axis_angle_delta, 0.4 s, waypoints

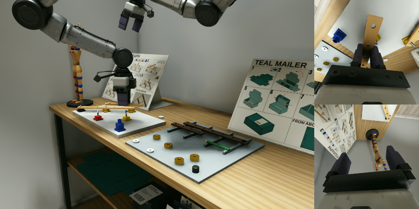R 494 237 396, 15 35 -93, -85 53 6, 94. L 241 248 102, 0 0 -100, 98 -21 0, 23. Camera -702 146 336, 97 -3 -25, -3 -100 -1

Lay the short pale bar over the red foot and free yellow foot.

right position: 0.0 0.0 0.0; rotation: -0.81 0.57 0.13 0.1
left position: 3.5 5.4 -0.9; rotation: -0.02 0.02 1.00 5.9; gripper: 0.0
